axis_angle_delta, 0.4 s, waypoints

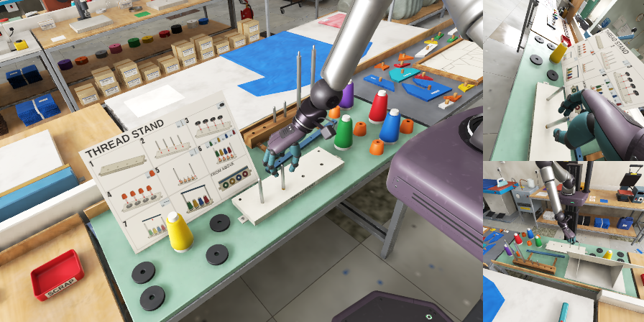R 442 181 99, 1 0 -100, 34 94 0, 31, tips 15 24 124, 24 70 125, 7 70 125, -10 40 66, -21 39 60. Base. Camera -110 528 690, 71 -29 -64, -46 -88 -11

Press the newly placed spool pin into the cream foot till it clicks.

position: -0.4 0.0 0.2; rotation: -0.21 0.95 0.24 0.2; gripper: 3.1; thumb: 0.0 0.0 0.0; index: 0.0 0.1 0.0; middle: 0.0 0.0 0.0; ring: 0.0 0.0 0.0; little: 0.0 0.0 0.0
base: 0.0 0.0 0.0
